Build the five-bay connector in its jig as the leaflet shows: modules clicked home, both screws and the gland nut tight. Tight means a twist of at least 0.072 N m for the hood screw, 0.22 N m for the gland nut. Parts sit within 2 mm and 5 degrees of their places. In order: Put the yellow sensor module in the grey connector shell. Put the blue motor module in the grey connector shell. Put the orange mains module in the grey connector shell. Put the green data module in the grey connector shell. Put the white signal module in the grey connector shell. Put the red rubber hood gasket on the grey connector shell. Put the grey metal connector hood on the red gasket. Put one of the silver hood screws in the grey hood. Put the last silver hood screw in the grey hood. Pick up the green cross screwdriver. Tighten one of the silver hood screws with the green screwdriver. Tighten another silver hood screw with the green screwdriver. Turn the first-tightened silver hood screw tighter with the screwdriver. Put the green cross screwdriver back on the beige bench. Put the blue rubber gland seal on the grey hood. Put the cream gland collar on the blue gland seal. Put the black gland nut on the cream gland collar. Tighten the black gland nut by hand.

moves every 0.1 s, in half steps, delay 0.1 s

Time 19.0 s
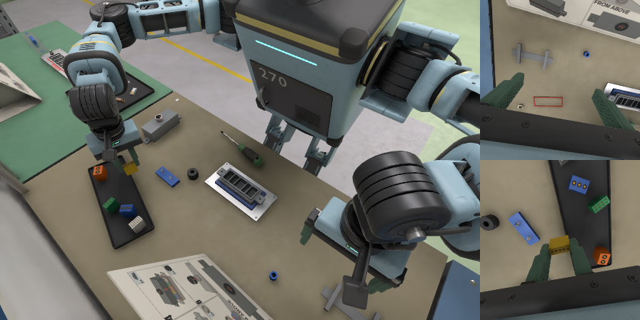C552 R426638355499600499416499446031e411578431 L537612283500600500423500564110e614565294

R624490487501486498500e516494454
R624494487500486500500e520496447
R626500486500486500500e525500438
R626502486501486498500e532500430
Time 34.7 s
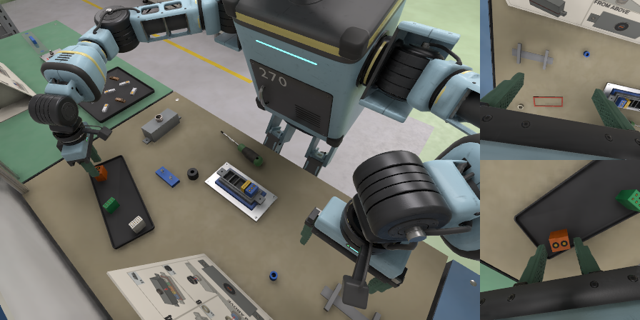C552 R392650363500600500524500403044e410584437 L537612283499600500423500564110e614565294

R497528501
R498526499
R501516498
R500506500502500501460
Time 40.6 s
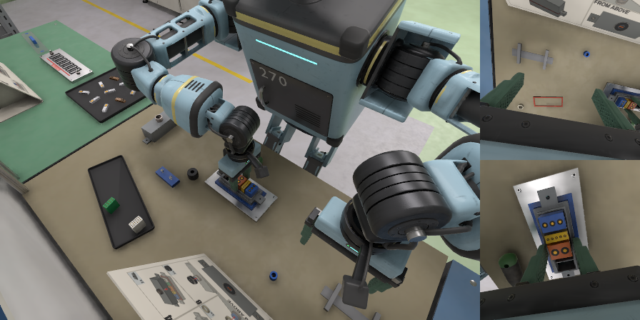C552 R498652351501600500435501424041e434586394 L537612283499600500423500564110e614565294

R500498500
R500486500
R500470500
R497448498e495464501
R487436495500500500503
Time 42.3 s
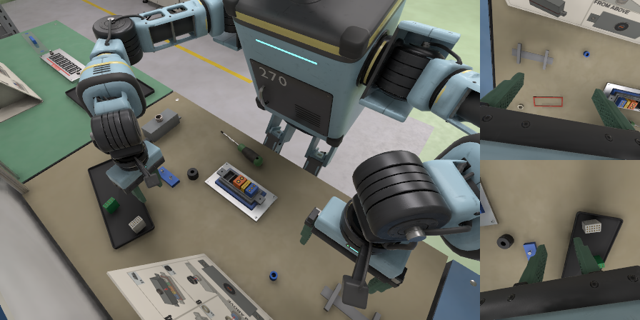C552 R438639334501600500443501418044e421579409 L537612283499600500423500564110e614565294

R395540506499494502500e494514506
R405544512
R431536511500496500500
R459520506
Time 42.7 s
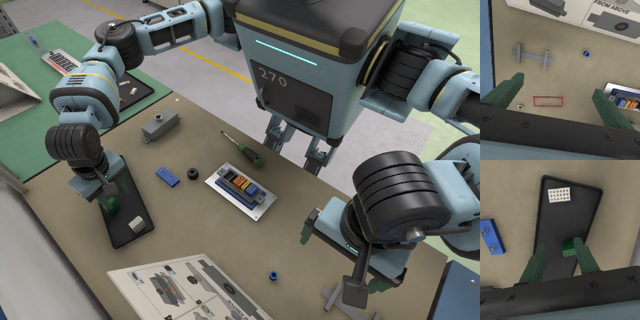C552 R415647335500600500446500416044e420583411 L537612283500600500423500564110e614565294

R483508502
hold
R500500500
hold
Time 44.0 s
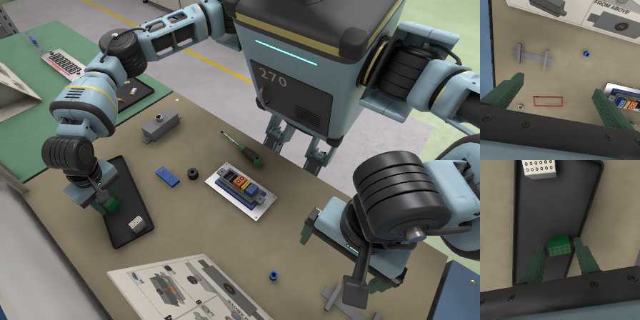C552 R408656336500600500448499415043e420588411 L537612283500600500423500564110e614565294

R501500498500500500468
R501498498
R500486500
R502470501
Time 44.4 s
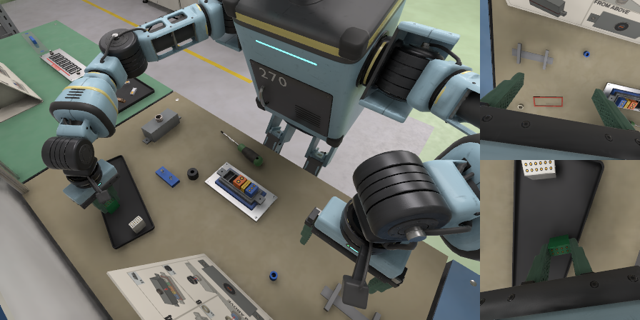C552 R408656335500600500448500415031e420588411 L537612283500600500423500564110e614565294

R502450501
R508434502e494462506
R529432506500502500500e491458511
R556442512
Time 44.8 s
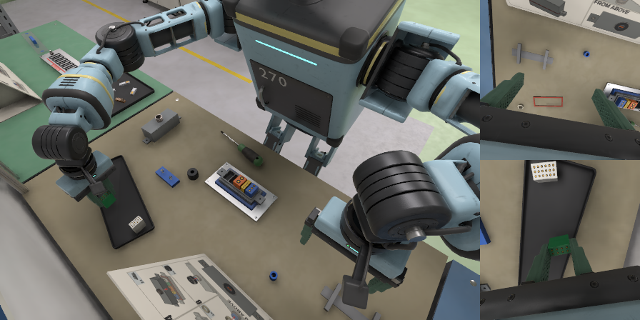C552 R409646336500600499448499415031e419582412 L537612283500600500423500564110e614565294

R584456519503504499500
R601460522501506498500
R610472523500506500500
R610478523500506500500e500482500
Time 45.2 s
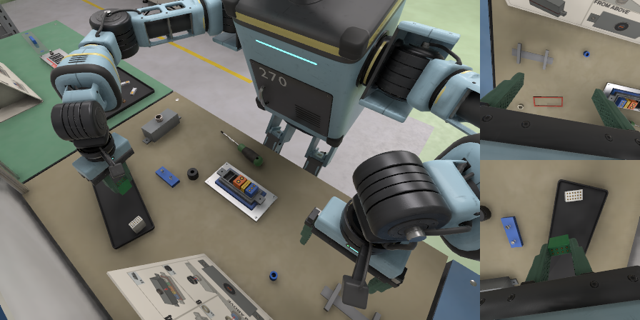C552 R426635340499600500445499416031e417577416 L537612283499600500423500564110e614565294

R612486522501506498500e505484491
R614490523501506498500e508490486
R616494524501506498500e511496477
R614498523501506498500e516494468
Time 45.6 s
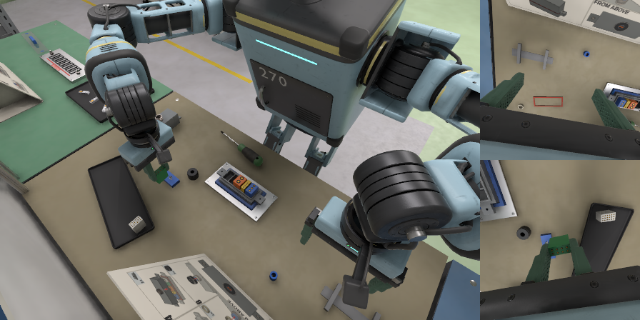C552 R450631345499600500441499419031e418574415 L537611283499600500423500564110e614565294

R614502523500506500500
R611506521500506500500
R610518523501506498500
R603524521
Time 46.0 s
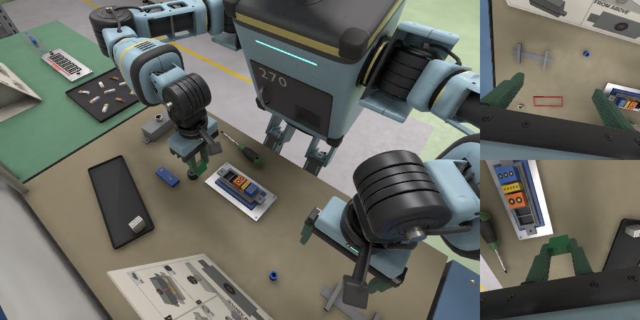C552 R474632351499600500437499422031e422573407 L537612283499600500423500564110e614565294

R580532517500504500500
R554540511
R526536506e510514487
R508528502
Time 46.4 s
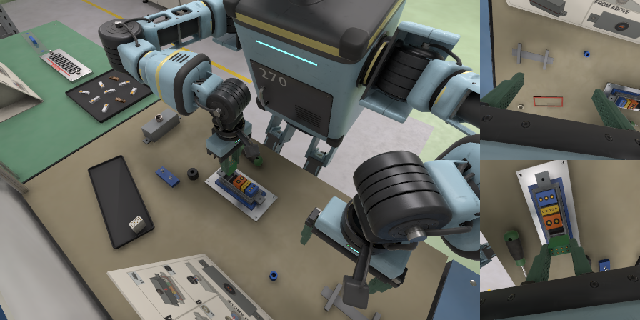C552 R492638355499600500435500424031e429577398 L538612283500600500423500564110e614565294

hold
hold
hold
R500500500
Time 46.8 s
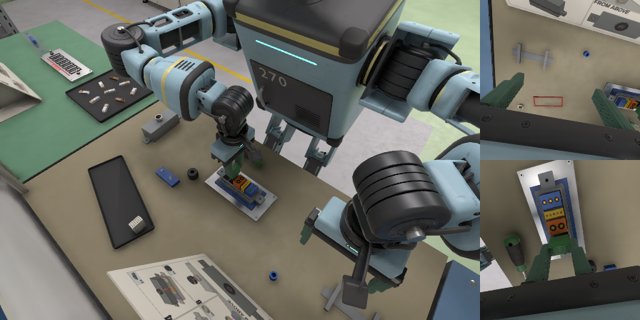C552 R493642356499600500435500424031e430578397 L537612283500600500423500564110e614565294

R498502499
R498510499498500499500
R498518499
R500526500498500499500
R499528502
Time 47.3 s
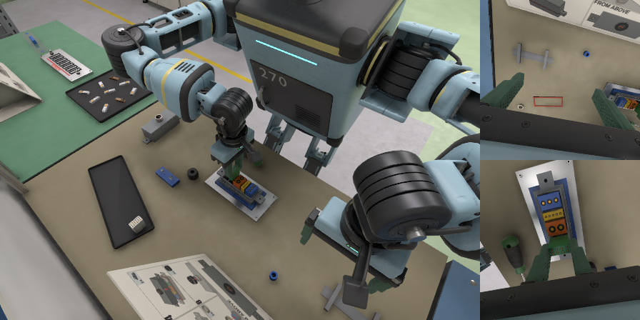C552 R493645355500600499435499424031e429581398 L537612283500600500423500564110e614565294

R497528501
R500524500
R500524500
R501526498
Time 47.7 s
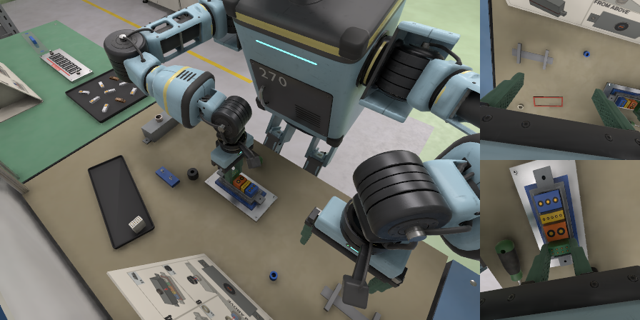C552 R493649356500600499435499424031e429583398 L537611284499600500423500564110e614565294

R501524498
R500526500
hold
R500514500
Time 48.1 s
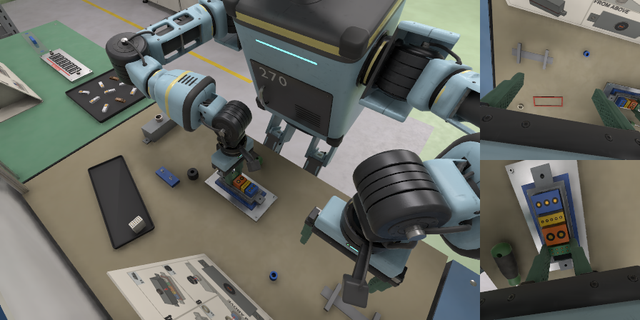C552 R493652356500600499435499424031e430585398 L538612284499600500423500564110e614565294

R501510498
R501504498
R500502500498500499500
hold
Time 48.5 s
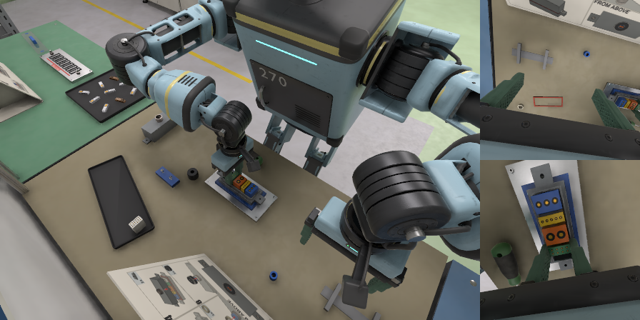C552 R493652356500600500435500424031e430585398 L537612284500600500423500564110e614565294

hold
R501502498500500500510
hold
hold
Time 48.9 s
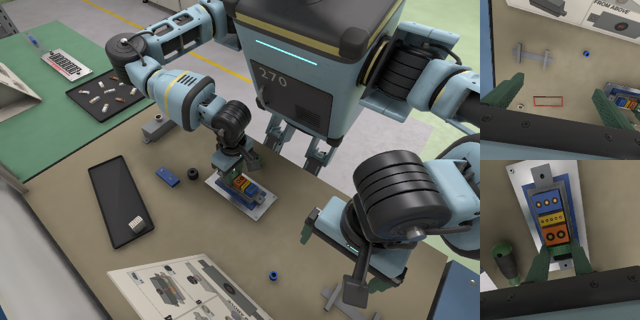C552 R493652355501600499435500424039e429585398 L537612284499600500423500564110e614565294

hold
R500498500
R500488500
R500472500
R497452498e496466502
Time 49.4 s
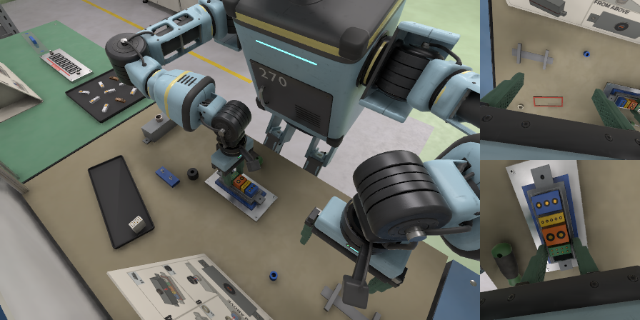C552 R493651355501600499435500424041e429584398 L537612283499600500423500564110e614565294

R490438494500500500503
R468442479
R445458463
R424476448
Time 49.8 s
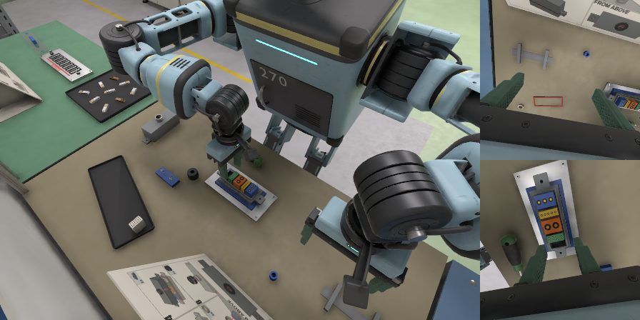C552 R490640353500600499435499424044e428577400 L538612284499600500423500564110e614565294

R408488439
R402498438502498501500e493498508
R401504440e499500502
R400510441e501506498
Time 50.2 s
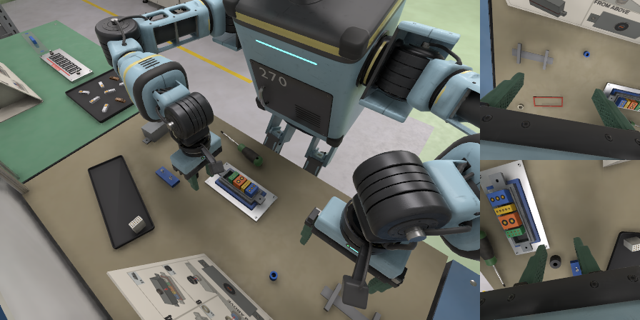C552 R471636340501600499436500423044e425576403 L537612283500600500423500564110e614565294

R398516445e504510493
R398528452e507518488
R402530457500498500500e512518484
R413540467
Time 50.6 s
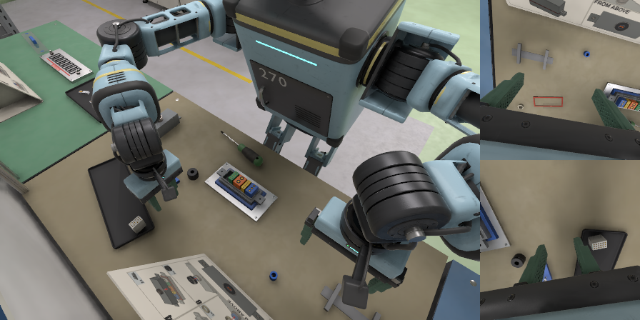C552 R449640328501600500436500423044e426578401 L537612283500600500423500564110e614565294

R424548476
R444540485
R467528492
R486514496
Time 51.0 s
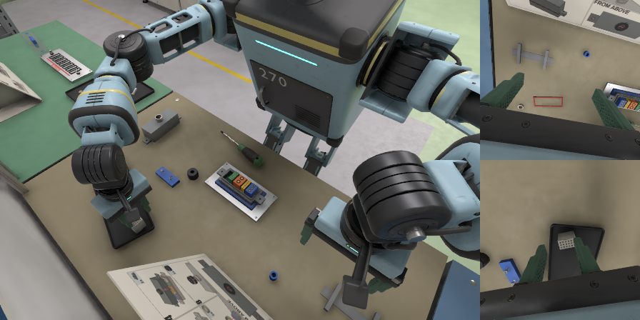C552 R433648322501600500436501423044e429584398 L537612283500600500423500564110e614565294

hold
R501500498
hold
R500502500
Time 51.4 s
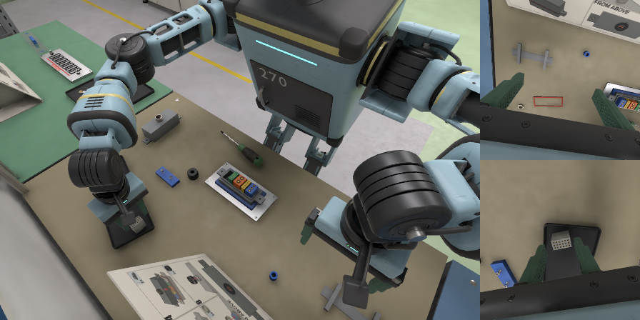C552 R431650321501600500437500423044e429585398 L537612283499600500423500564110e614565294

R497512501501502503500
R495522501
R496528500
R498526499
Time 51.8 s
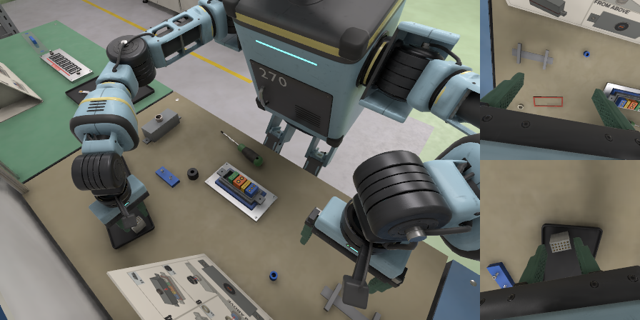C552 R430653322499600500436500423044e430586398 L537612283499600500423500564110e614565294

R500516500
hold
hold
R500500500500500500460
R501500498500500500460
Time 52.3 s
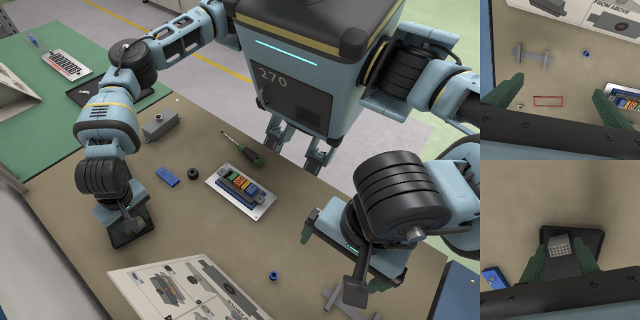C552 R430656322499600500436500423044e430588398 L537612283499600500423500564110e614565294

R501500498500500500463
hold
R500498500
R500488500
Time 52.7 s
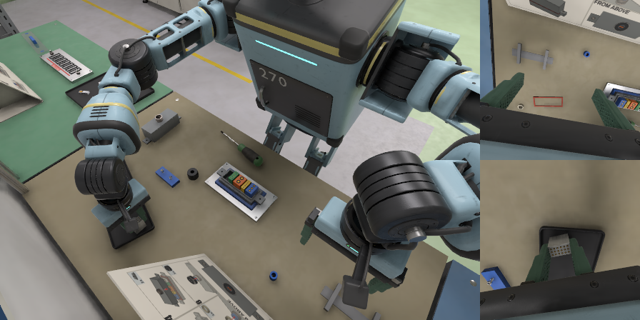C552 R430656321499600500436500423031e430588397 L537612283499600500423500564110e614565294

R502474501
R503452502
R508438507e490462508
R523434516e484458516
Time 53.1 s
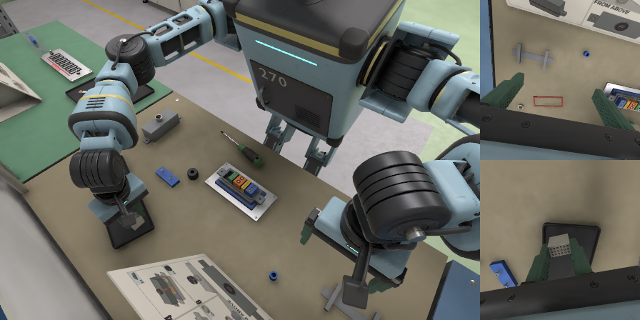C552 R431648322499600500436499423031e429585398 L537612283500600500423500564110e614565294

R544442528e479464525
R567454539e478472529
R581460548e481476528
R590472553e484482523
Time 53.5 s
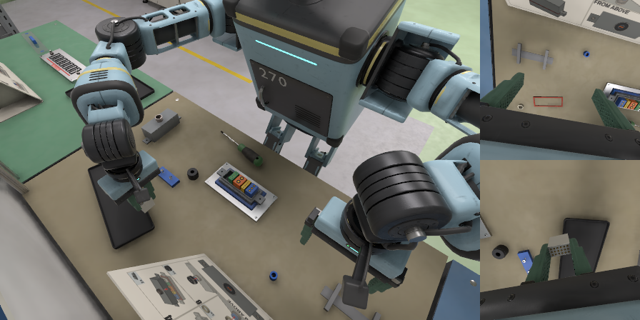C552 R442636329499600500436499423031e425577403 L537611283499600500423500564110e614565294

R593482555501502498500e488488516
R595486556e494490510
R595488556e498490503
R595498556e502496497
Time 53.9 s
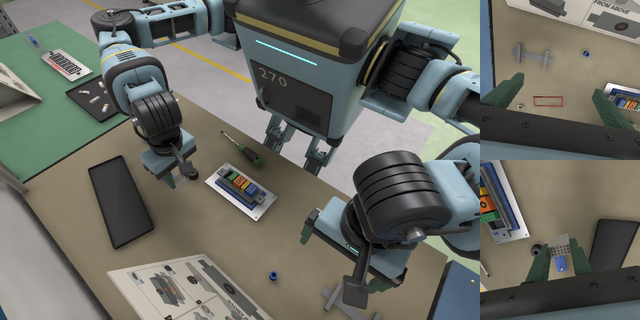C552 R462632341499600500435499424031e422574407 L537611283499600500423500564110e614565294

R595506556e506500490
R591510554e513500482
R585522550
R567534537
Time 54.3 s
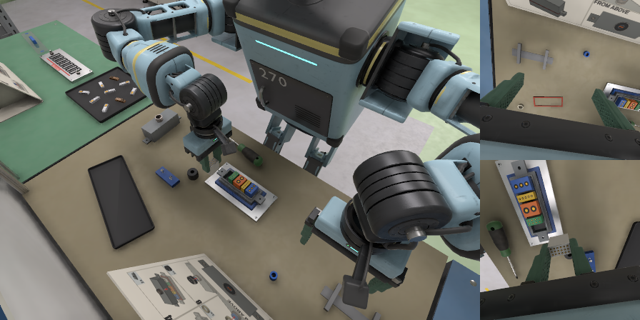C552 R481634354499600500435499424031e424573405 L537612283499600500423500564110e614565294

R543540525
R521534512
R505524503
R500514500
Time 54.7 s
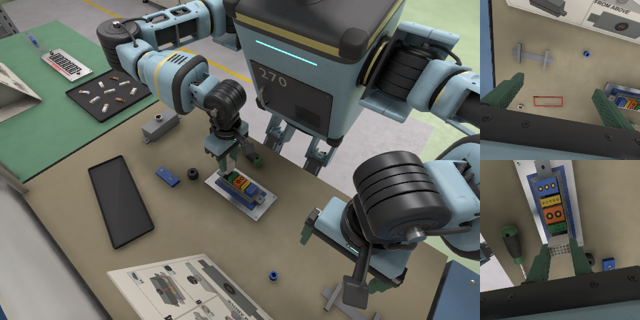C552 R489641359499600500435500424031e426577401 L537612283500600500423500564110e614565294

hold
hold
hold
R500508500
R500518500497500501500
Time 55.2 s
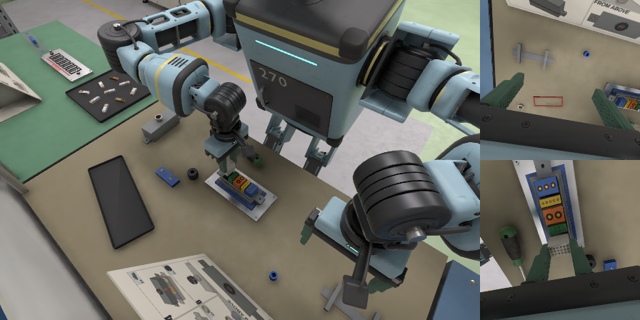C552 R489642358500600500435500424031e426578401 L537612283499600500423500564110e614565294

R500526500
R499528502
R497526501
R500524500
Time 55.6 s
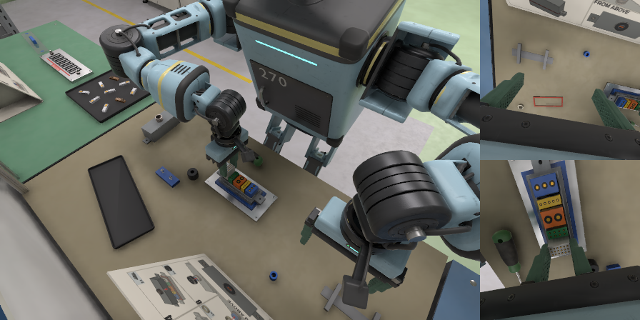C552 R489648359499600499435499424031e426581402 L537612283500600500423500564110e614565294

R500526500
R500536500
R501538498
R501526498
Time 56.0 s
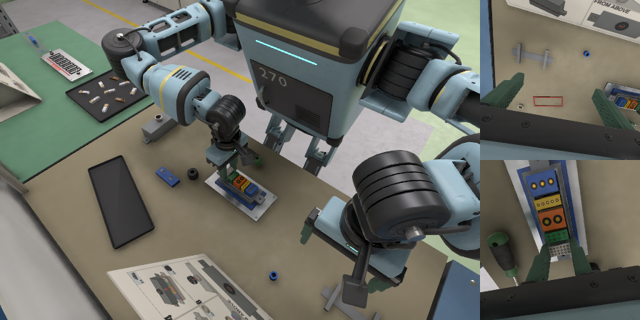C552 R489651359499600499435499424031e426584402 L537612284500600500423500564110e614565294

R500516500
R501514498
R501508498e501496498
R501502498
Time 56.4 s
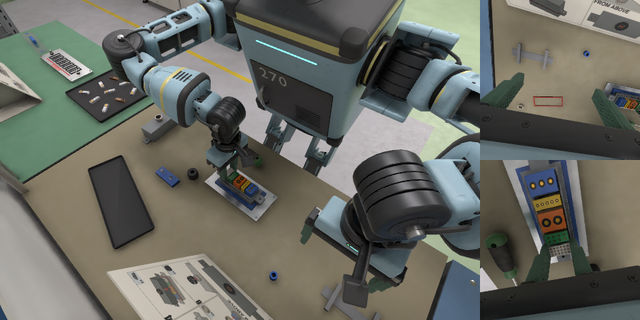C552 R489652359499600500435499424031e426584401 L537612284500600500423500564110e614565294

hold
hold
R501502498498500499510
hold
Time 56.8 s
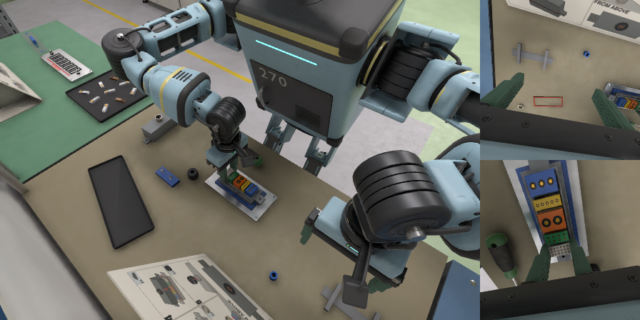C552 R489652359499600500435499424033e427583401 L537612284500600500423500564110e614565294

hold
hold
R500492500
R500478500
R500460500
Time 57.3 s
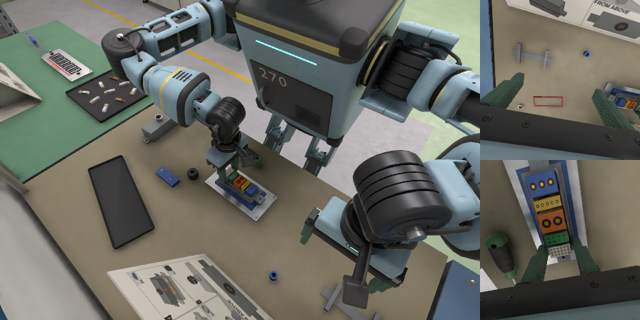C552 R489651359500600499435499424041e426583401 L537612283499600500423500564110e614565294

R502444501
R499442502
R500452500
R500472500
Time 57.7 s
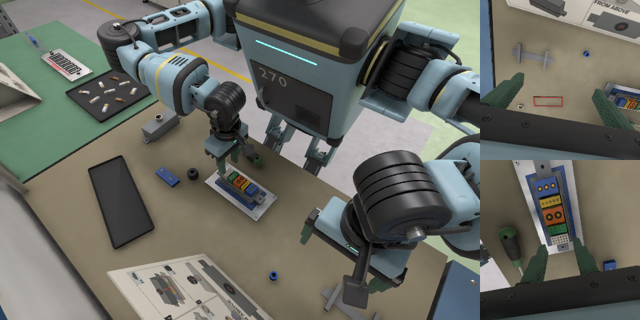C552 R489641359500600499435499424041e426577402 L537612283499600500423500564110e614565294

R500490500
hold
hold
R500500500 B496500500
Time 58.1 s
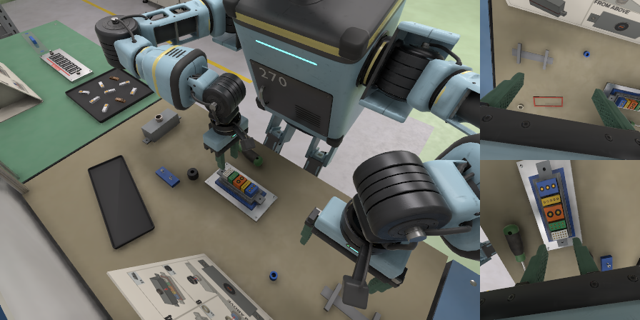C552 R489637359500600499435499424041e426576402 L537612283500600500423500564110e614565294

B483501500
B468503500
B459504499
B461503499
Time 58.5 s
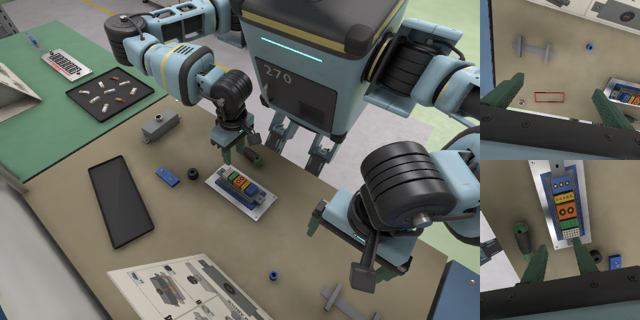C552 R495637365500600499435500424041e430576407 L543612289500600500423500564110e618565299

B472502500
L492504493501500498500 B488501500
hold
hold
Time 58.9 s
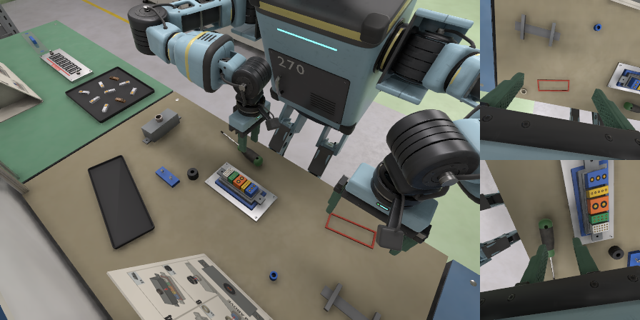C552 R503637373499600499435499424041e439576416 L551611298500600500423500564110e627565308

hold
hold
hold
hold
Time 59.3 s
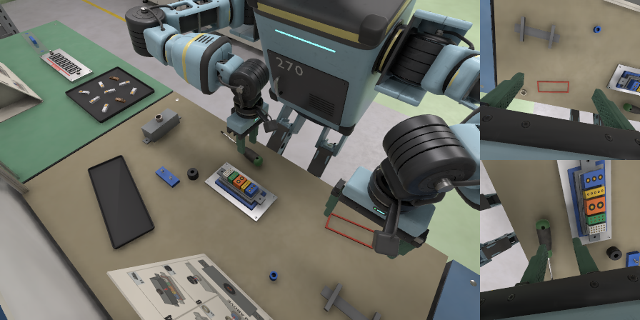C552 R503637372500600499435499424041e439576416 L551611297500600500423500564110e626565307

R496500500 L500502500500502500460
R484490507 L507510508500512500460
R468476516 L517522519500528500463
R440460527 L528540531500548500500
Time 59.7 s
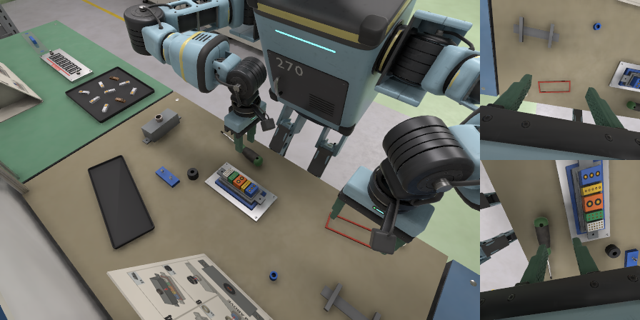C552 R500635373500600499435499424041e438575417 L552613298500600500428500569080e627565307

R416448537 L537556540500566500500
R404442541 L540566547500574500500
R401444542 L540572547500578500500
R399452543503500499500e469478600 L539574544500578500500e537522517
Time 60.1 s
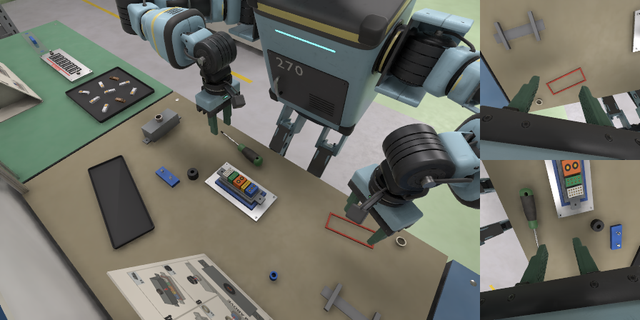C552 R481624380500600498435499424041e429570434 L559626307500600500470500595065e635571310

R396458543 L538574543500578500500
R392460546 L535576539500576500500
R391462548 L533578535501570498500
R388468548 L523574525501550498500
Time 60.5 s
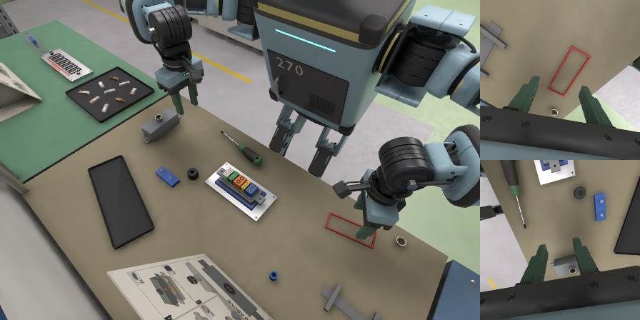C552 R458615390500600499435500424041e423568455 L567643316500600500527500596065e643577314

R387474547e500498579 L512568516500530500500
R389482547 L505552507500514500500
R399488543 L502532501
R425492533502500501500 L501514498
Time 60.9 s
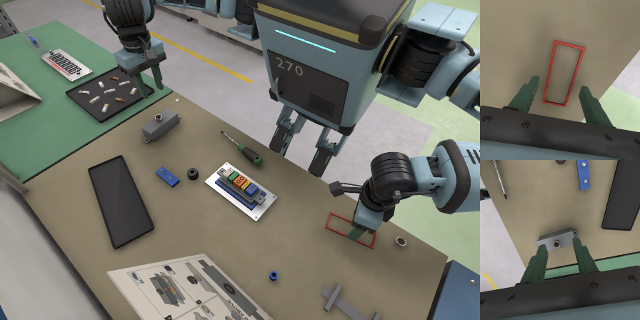C552 R434610400500600499435500424041e422568473 L570656320501600500546500589065e644581314

R454496519 L500504500
R479500508
hold
hold
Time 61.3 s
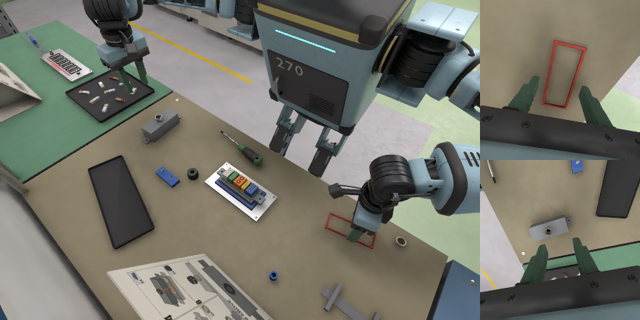C552 R425609403500600500435500424041e423569479 L570657319500600500546500589065e644582314

hold
hold
L499514502
L499526502499500502500
L501530503
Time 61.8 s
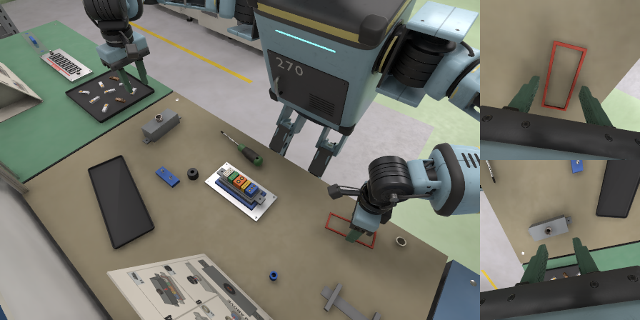C552 R425609403500600500435500424041e423569479 L570659320500600500546500589065e644582314

L502524501e495500497
L500514500502500501500
hold
hold
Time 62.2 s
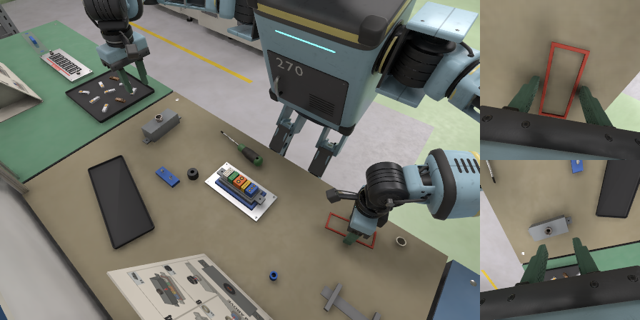C552 R425609403500600500435500424041e423569479 L570663320499600500546500589065e643582313

L500502500500500500469
hold
hold
hold
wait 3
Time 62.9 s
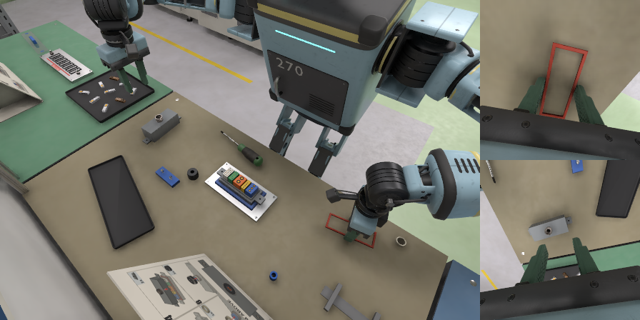C552 R425609403500600500435500424041e423569479 L570663320499600500546500589042e643582313

hold
L501500498
L501490498
L498474499
L499450502
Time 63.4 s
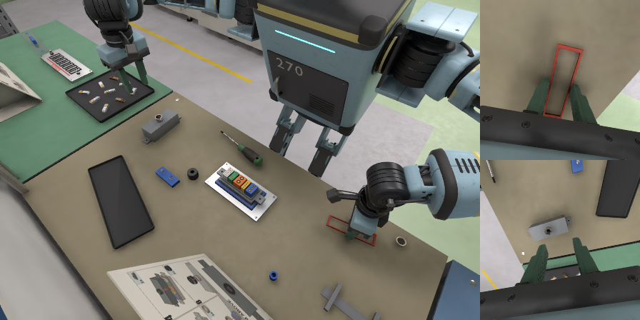C552 R425609403500600500435500424041e423570479 L570662320500600500546500589034e643582314

L496432502
L482428508500502500500
L462436517500504500500
L434450529500506500500
